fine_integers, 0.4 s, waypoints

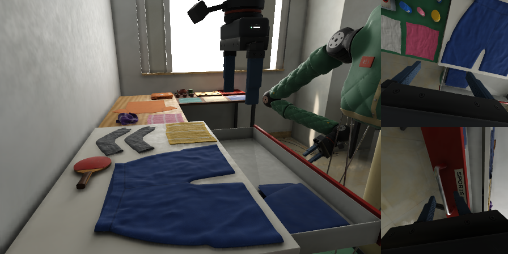R 233 -184 761, 82 0 -57, 57 0 82, 44. L 819 343 1210, 0 0 -100, 0 -100 0, 110. Base. Camera 979 757 1285, -15 -94 -32, -99 16 -2
23279,-18436,76146,16437,16445,8552,4372,81902,34294,121029,-31411,4,43,11000,0,0,0

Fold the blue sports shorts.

23170,-18394,83593,16439,16440,8557,4372,81768,34365,128665,-31411,4,26,11000,179,-57,-2
